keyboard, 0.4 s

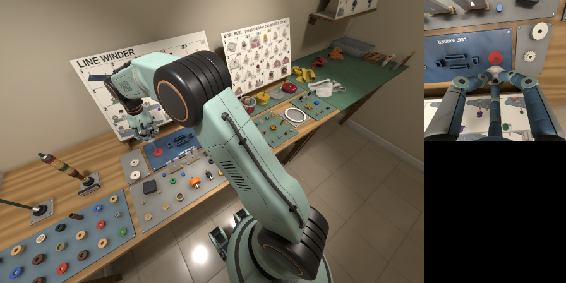R -288 524 424, 0 100 0, -100 0 4, 16, tips 0 -15 146, 14 8 146, -14 8 146. Base. Camera 669, 0 80 60, 100 0 0

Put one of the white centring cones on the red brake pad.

> f6 x16
